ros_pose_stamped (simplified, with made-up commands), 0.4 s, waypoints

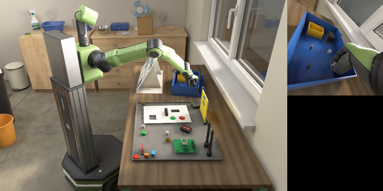R 570 -486 45, 6 -2 -100, 99 8 6, 7, tips 16 35 124, 24 55 125, 6 58 125, -11 43 56. Base. Camera -673 -1330 825, 59 64 -49, 72 -69 -2
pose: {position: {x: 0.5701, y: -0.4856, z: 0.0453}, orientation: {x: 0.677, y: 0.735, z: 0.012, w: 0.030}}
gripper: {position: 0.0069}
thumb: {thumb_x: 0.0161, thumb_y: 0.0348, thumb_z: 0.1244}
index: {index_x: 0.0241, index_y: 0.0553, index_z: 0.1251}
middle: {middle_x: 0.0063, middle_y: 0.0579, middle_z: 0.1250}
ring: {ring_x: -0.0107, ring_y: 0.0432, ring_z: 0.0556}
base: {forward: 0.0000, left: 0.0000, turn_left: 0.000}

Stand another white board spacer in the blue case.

pose: {position: {x: 0.5708, y: -0.4862, z: 0.0428}, orientation: {x: 0.684, y: 0.729, z: 0.012, w: 0.030}}
gripper: {position: 0.0000}
thumb: {thumb_x: 0.0151, thumb_y: 0.0468, thumb_z: 0.1204}
index: {index_x: 0.0231, index_y: 0.0513, index_z: 0.1241}
middle: {middle_x: 0.0059, middle_y: 0.0507, middle_z: 0.1216}
ring: {ring_x: -0.0108, ring_y: 0.0433, ring_z: 0.0556}
